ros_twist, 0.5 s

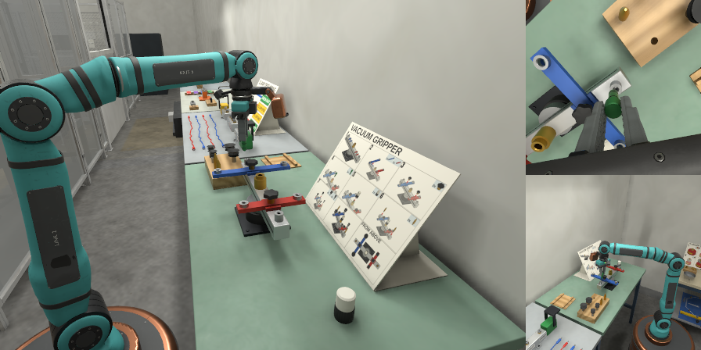R 649 1 214, 0 1 -100, 74 68 0, 19. Camera 89 -813 513, 56 72 -41, 78 -62 -2

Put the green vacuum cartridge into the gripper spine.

twist: {linear: {x: -0.084, y: -0.220, z: 0.023}, angular: {x: 0.00, y: 0.00, z: 0.66}}
gripper: {position: 0.001}
